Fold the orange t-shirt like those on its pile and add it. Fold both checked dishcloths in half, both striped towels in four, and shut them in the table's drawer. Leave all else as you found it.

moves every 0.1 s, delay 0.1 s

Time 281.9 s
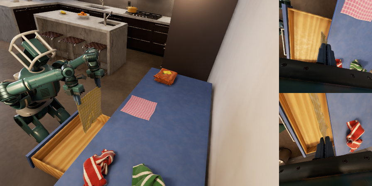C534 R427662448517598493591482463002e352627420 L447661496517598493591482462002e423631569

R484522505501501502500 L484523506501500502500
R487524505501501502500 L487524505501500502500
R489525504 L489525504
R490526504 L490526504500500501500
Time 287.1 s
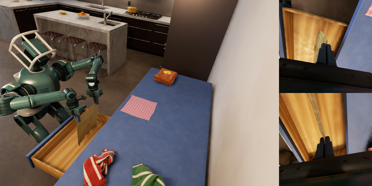C534 R423702449514599494591485462002e352640410 L443702498514599494591485462002e432646577

R522515491499500496500 L522516492499500496500
R521517492498500496500e510506504 L522516492498500495500
R521518492498500496500e510506505 L521518493498500496500
R520519493498500495500e509508503 L520519493498500496500
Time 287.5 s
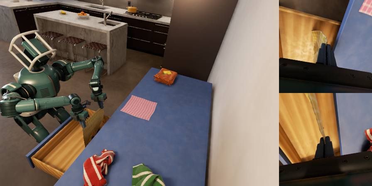C534 R433709445519598492590479463002e357643411 L453709494520598492590479463002e433650573

R518521493498500495500e508510501 L518521493499500495500
R514521494499500495500e507509501 L514521495499500495500
R511522496499500495500 L510522496498500495500
R508521498498500494500 L508521497498500495500
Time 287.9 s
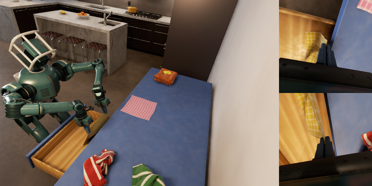C534 R440718442526596490589472464002e361647412 L460718491526596490589472463002e434655570

R505520498498500495500 L505520498498500495500
R503516499498500496500 L503516499498500496500
R501512499499500497500 L501512500499500497500
R500506500 L500506500
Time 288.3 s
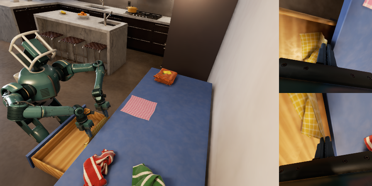C534 R442726441532594487587465465002e362650412 L462726490532594487587465464002e435659570

hold
R500500500 L500500500
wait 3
R500499500 L500499500
R499495500 L499495501
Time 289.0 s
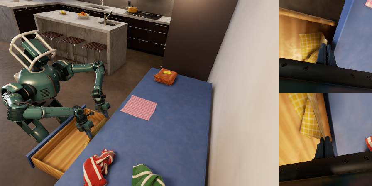C534 R442727441533593487587464465002e362651412 L462727490533593487586464464002e436659570

R497491501500500501500 L498491501500500501500e498491502
R496487502500500502500 L496487502e498490502
R495485502501501502500 L494485502501500502500
R493482502501501502500 L493482503501500503500
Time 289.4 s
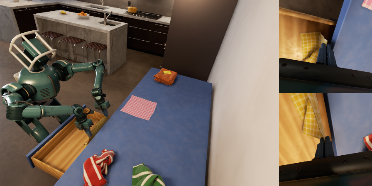C534 R441724442532594487587466465002e362649412 L461724490532594487587465464002e435656571

R491479503501500503500 L492479503501500503500
R489477504501500504500 L489477504501500503500
R487477505501500504500 L488477505502500503500
R486477505501500503500 L486477505502500504500
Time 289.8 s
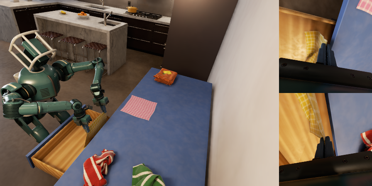C534 R437715443528595489588470463002e359646411 L457715492528595488588470464002e434652573

R485477505501500503500 L485477505501500504500
R484476506502500504500 L484476506501500504500
R483475507502500504500e490487501 L482476507502499504500
R481476507501500504500 L481476507502500504500
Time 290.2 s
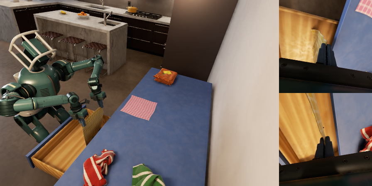C534 R431704446523597491590475463002e355641411 L451704495523597490590475463002e432648575

R480479507501500504500 L480479507501500504500
R479483508502500504500 L479483508501500504500
R478488508502500504500 L478487508502500504500
R478492508501500504500 L478492508502500504500
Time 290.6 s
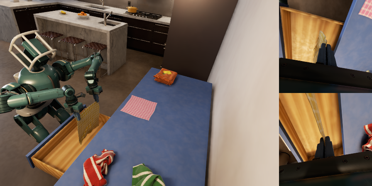C534 R422695450517598493591481463002e350637411 L442695499517598493591481463002e430643578

R477496509501500504500 L477497509502500504500
R476498509501500504500 L476498509501500504500
R474498509502500504500e490496497 L475498509501500504500e496494507
R475499509501500504500e491496498 L475499509502500504500
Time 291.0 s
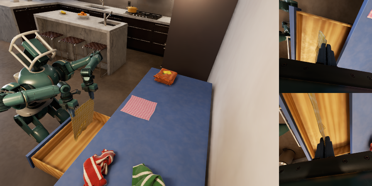C534 R412692454512599495592487462002e346635409 L432692503512599495592487462002e429641581

R477500509501500503500e491497498 L477500509
R480500508501500503500 L480500508501500503500
R482499506501500503500 L482500506501500503500
R485500505501500502500 L486500505501500502500
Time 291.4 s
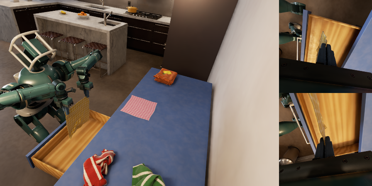C534 R401692458507600497592492462002e342634409 L422692507507600497592492462002e428639583

R489500504501500502500 L489500504500500502500
R494500502 L494499503
hold
L500500500
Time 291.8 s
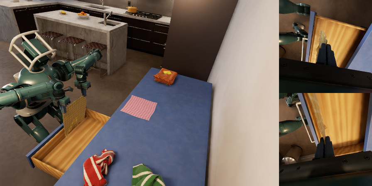C534 R397692460505600498592495462002e340634408 L417692509505600497592495462002e428639584

L500500500501500500500
hold
hold
hold
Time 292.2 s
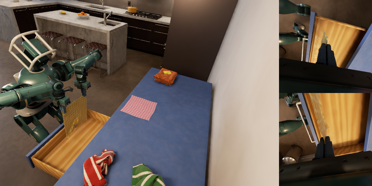C534 R397692460505600498592495462002e340634408 L417692509505600498592495462002e428639584

hold
hold
hold
hold
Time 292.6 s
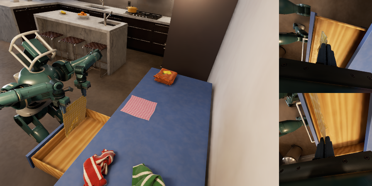C534 R397692460505600498592495462002e340634408 L417692509505600498592495462002e428639584

hold
hold
hold
hold
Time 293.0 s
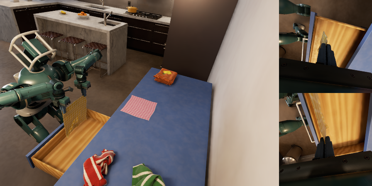C534 R397692460505600498592495462002e340634408 L417692509505600498592495462002e428639584

hold
hold
hold
hold
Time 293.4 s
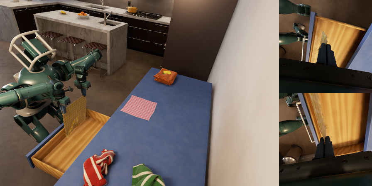C534 R397692460505600498592495462002e340634408 L417692509505600498592495462002e428639584

hold
hold
hold
hold
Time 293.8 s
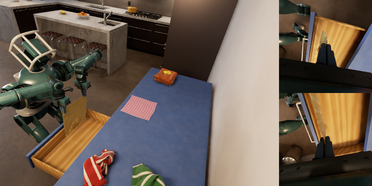C534 R397692460505600498592495462002e340634408 L417692509505600498592495462002e428639584

hold
hold
hold
R521508492499500498500 L521508492499500498500
R542516484498500496500 L543516484498500496500
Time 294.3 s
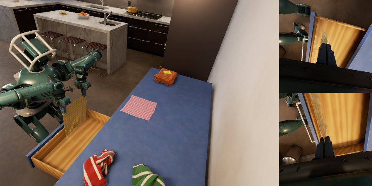C534 R397692460505600498592495462002e340634408 L417692509505600498592495462002e428639584

R551522481498500495500e522509505 L551523481498500495500
R549523482498500494500e521509506 L549524483498500494500
R545523483497500493500e520511505 L544523484498500493500
R541524484497500493500e518512504 L540524485498500493500
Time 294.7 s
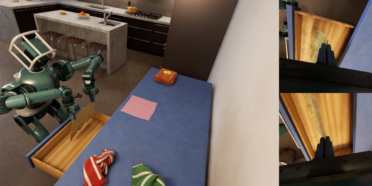C534 R416700452511599495592488462002e349638410 L436700501511599495592488462002e431645579

R532523488498500494500e514511503 L533523489498500494500
R523520491498500495500 L524520492498500495500
R513511495499500496500 L512511496
L504504499
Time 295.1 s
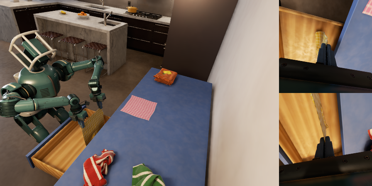C534 R430710446519598492590479463002e356643411 L451710495520598492590479463002e433650574

L500500500500500499500
L500500500
hold
hold
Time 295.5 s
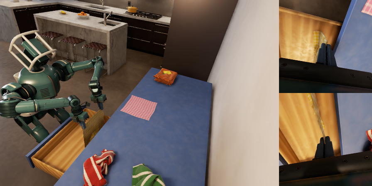C534 R431711446521597492590477463002e356644411 L452711495521597492590477463002e433651574

hold
hold
hold
hold
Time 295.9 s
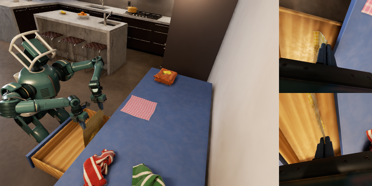C534 R431711446521597492590477463002e356644411 L452711495521597492590477463002e433651574

hold
hold
hold
hold
R503494498500500501500 L504494499500500501500
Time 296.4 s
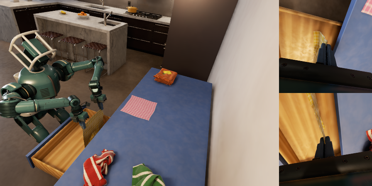C534 R431711446521597492590477463002e356644411 L452711495521597492590477463002e433651574

R507488497500500502500 L508487498500500502500
R510482496501500503500 L510482497501500502500
R512479495501500503500 L511479496502500503500
R512478495501500504500 L512477496502500504500
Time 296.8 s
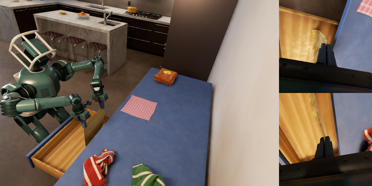C534 R434706445518598493591480463002e358643412 L454706494519598492591480463002e433650572

R511478496501500505500 L512478496502500504500
R509481496501500505500 L509481497502500505500
R506485497502500504500 L506485498502500504500
R503492499 L503492499501500502500
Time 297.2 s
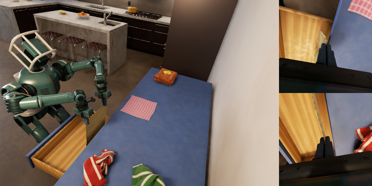C534 R439697443512599495592487462002e362642416 L459697492512599495592487462002e432648566

R501497499500500501500
hold
hold
hold
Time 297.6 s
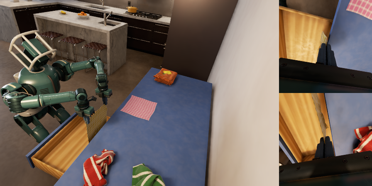C534 R439694442509599496592490462002e363641418 L460695491510599496592489462002e431647565

L500500501
hold
R490507504 L490506504500500501500
R472518510500500501500e485498487 L473517510501500502500
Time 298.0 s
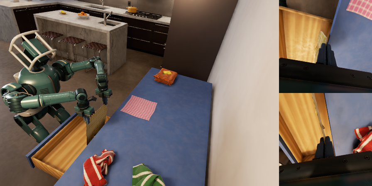C534 R440695442510599496592490462002e363641418 L460695491510599496592489462002e431647565

R460526514501500503500e481499484 L461526514501500503500
R459530515502500504500 L459531515501500504500
R462534515502500505500 L461535515502500505500
R463535514502500505500 L463536514502500505500
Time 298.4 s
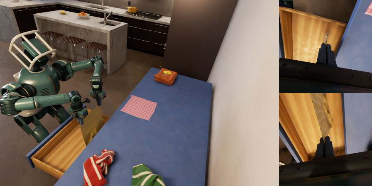C534 R425705448507600497592493462002e356642412 L445705497507600497592493462002e433649574

R465535513502500505500 L466535513502500505500e502508508
R469533511502500506500 L469533511503500506500e503511504
R475529509502500507500 L474529509503500507500e504514501
R482524507503500508500 L481525507503500508500e503512500
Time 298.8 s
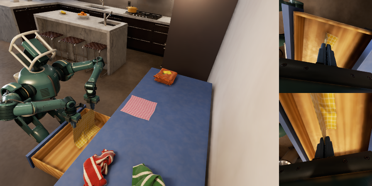C534 R410720454499600500593501462002e354647408 L431720503499600500592501462002e434654577

R488517505503500507500 L489517504502500507500e502509499
L496508502e501505499
R499501500500500501500 L499501501e500500500
Le500500500
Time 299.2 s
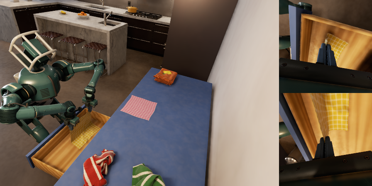C534 R405728457490599504592510462002e355650407 L425728506490599504592510462002e435658577

hold
hold
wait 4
R497503501500500501500 L494502502501500501500
R493506503 L489504504501500502500
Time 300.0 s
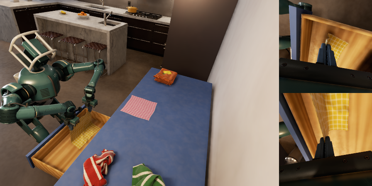C534 R405728457490599504592511462002e355650407 L425728506491599504592510462002e435658577

R492509503501500502500 L488507504501500502500
R493512502502500503500 L489511503501500503500
R495516500502500504500 L495515499501500504500
R499518498501500504500 L503517496501500504500
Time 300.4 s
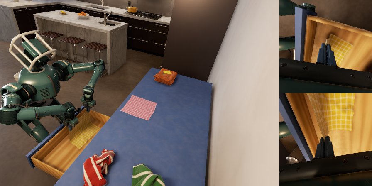C534 R402732458487599505592514462002e356652407 L420731508488599505592514462002e436660577

R502518497501500504500 L508519494502500504500
R503518496501500504500e507508502 L510519492502500504500
R504517495501500503500e507506503 L512517491501500503500
R506515494501500502500e506509502 L513515491500500502500
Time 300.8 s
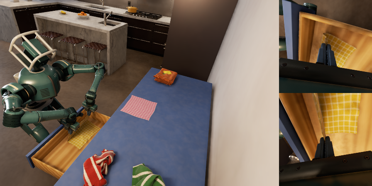C534 R402740457481598507591520463002e359657407 L423739505481598508591520463002e437666573

R508513493501500502500 L513513491500500502500
R510511492 L512511492
R509508494500500501500 L510509493500500501500
R506505495 L508506495
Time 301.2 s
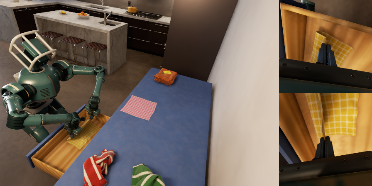C534 R405746453478597509590523463002e361661408 L428745501478597509590523463002e437670568

R503503497 L505502497
hold
L500500500
hold
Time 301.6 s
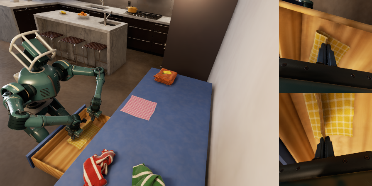C534 R407747452478597509590524463002e362662408 L431746499478597509590524463002e437672566

hold
hold
hold
hold
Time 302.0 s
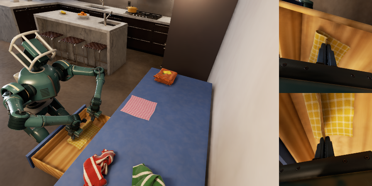C534 R407747452478597509590524463002e362662408 L431747499478597509590524463002e437672566

R503502498 L503502498500500499500
R507504496 L507504495500500498500
R510506494 L511507493499500498500
R512508493500500499500 L513509493499500497500
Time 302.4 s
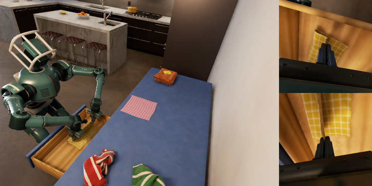C534 R409748451478597509590524463002e363663409 L433748498480598508590522463002e437672565

R513509493 L514509492499500496500
R513509493500500499500 L515509492498500495500
R513509493499500499500 L515510492498500495500
R513509493499500498500 L513510492499500496500
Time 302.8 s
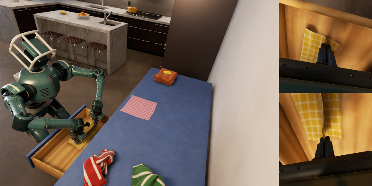C534 R414752447479597509590523463002e365666410 L439752494486599506591515462002e436674562

R510508494 L511508494499500496500
R507505496 L508505496
R504502498 L504502498499500499500
L502501499
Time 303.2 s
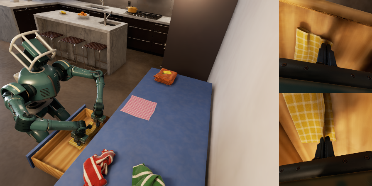C534 R419755445481598508590521463002e367669411 L443755491490599504592511462002e436676559

hold
R500500500
hold
R500500500500500500510 L499500500500500500510
R500500500500500500508 L499500500500500500508
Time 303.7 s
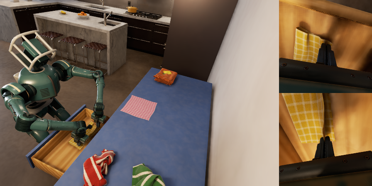C534 R419755445481598508590521463002e367669411 L443755491490599504592511462002e436676559

L500499500
hold
hold
hold
R500500500500500500510 L500500500500500500510
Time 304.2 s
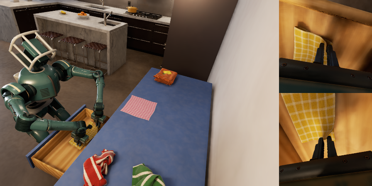C534 R419755445481598508590521463010e367669411 L443755491490599504592511462010e436676559

hold
R500499500
hold
R500500501500500500510 L500500500500500500511
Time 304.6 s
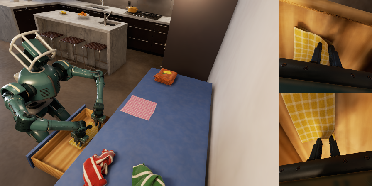C534 R419755445481598508590521463020e367669411 L443755491490599504592511462020e436676559

R500500500
R500500500 L500499500
hold
R500500500500500500510 L500500500500500500509
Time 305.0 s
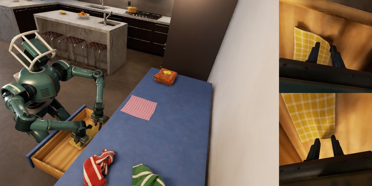C534 R419755445481598508590521463030e367669411 L443755491490599504592511462031e436676559

R500499500 L500500500
hold
hold
R500498500 L500497500
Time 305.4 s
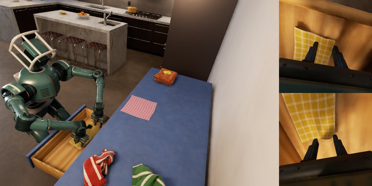C534 R419755445481598508590521463040e367669411 L443755491490599504592511462040e436676559

R500491500500500499500 L500490500500500499500
R501484500499500498500 L499484501
R501482500499500498500 L499482501499500499500
R500481500499500498500e495486498 L499481501499500498500
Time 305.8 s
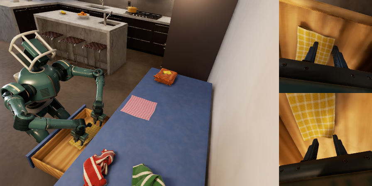C534 R419750445483598507591519463040e366666411 L443750491491600504592510462040e436673560

R499476501499500497500e492481497 L497476501499500497500
R498471503499500496500 L494472502499500497500
R497470504498500496500 L494470502499500497500
R497470503498500496500 L495470502499500497500
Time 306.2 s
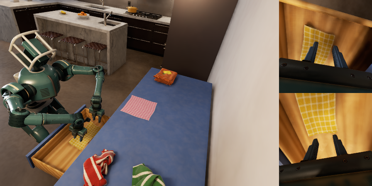C534 R418739446488599505592513462040e363659409 L441739492496600502592505462040e436667563

R497470503499500496500 L494470502499500497500
R498474502499500496500 L495474502499500497500
R499485501 L497485501
hold
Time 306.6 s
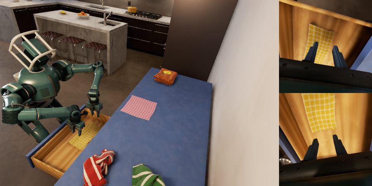C534 R417727447494600503592507462040e358652408 L439727493500600500592500462040e435659567

hold
hold
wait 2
L501501500
hold
